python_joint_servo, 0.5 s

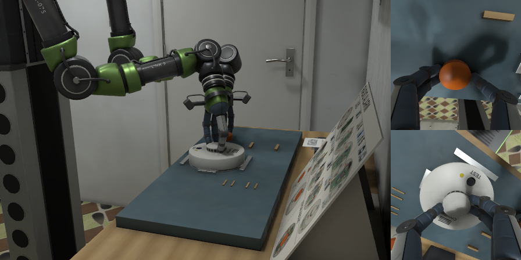R joints -37 11 90 -42 -99 -96, 487 -5 78, 1 -1 -100, -59 81 -2, 45, tips 0 -31 145, 12 31 146, -12 31 146. L joints 7 -2 100 41 -101 90, 447 197 45, 0 0 -100, 0 -100 0, 53, tips 0 35 145, 12 -35 146, -12 -35 146. Torso joints 761. Base. Camera 798 -1022 431, -33 90 -28, 94 33 -3
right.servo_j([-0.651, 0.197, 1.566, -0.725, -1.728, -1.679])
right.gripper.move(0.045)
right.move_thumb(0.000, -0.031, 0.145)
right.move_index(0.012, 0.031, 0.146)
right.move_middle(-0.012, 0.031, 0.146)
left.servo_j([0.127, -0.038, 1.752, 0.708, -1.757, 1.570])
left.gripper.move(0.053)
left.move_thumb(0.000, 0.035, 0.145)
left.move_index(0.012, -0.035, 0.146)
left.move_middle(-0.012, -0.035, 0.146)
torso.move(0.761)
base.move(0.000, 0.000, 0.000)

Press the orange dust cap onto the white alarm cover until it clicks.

right.servo_j([-0.648, 0.199, 1.519, -0.718, -1.696, -1.651])
right.gripper.move(0.030)
right.move_thumb(0.000, -0.002, 0.134)
right.move_index(0.012, 0.006, 0.140)
right.move_middle(-0.012, 0.006, 0.139)
left.servo_j([0.126, -0.032, 1.744, 0.708, -1.757, 1.570])
left.gripper.move(0.038)
left.move_thumb(0.000, 0.029, 0.144)
left.move_index(0.012, -0.030, 0.145)
left.move_middle(-0.012, -0.029, 0.146)
